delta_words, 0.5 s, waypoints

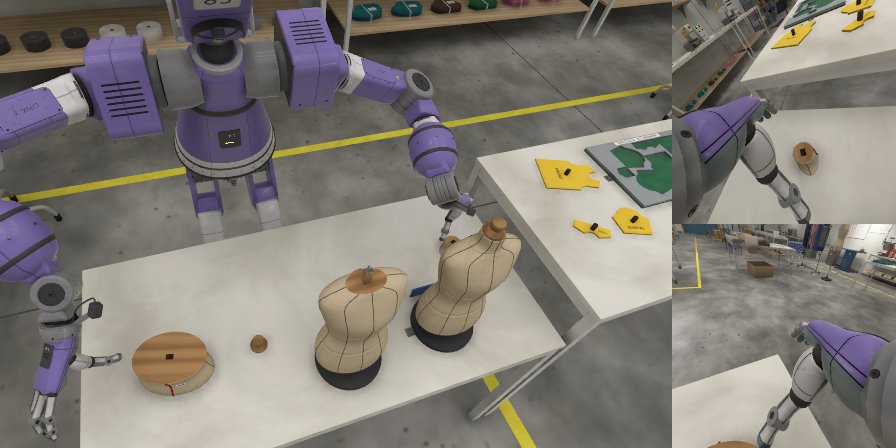R -406 884 262, 38 91 -18, -42 0 -91, 96, tips 15 -33 110, 21 126 110, 4 127 112, -13 127 108. L 406 934 773, 11 99 -12, -61 -3 -79, 96, tips 15 32 111, 21 -125 111, 4 -126 112, -13 -126 108. Base. Camera 1788, 6 78 63, 100 -7 0

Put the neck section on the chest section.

R right 0 tipaway 0t500499500i500501500m500500500r500500500 L right 20 down 60 away 10 tipaway 3 ccw 16 tipleft 3i500500499m500500500
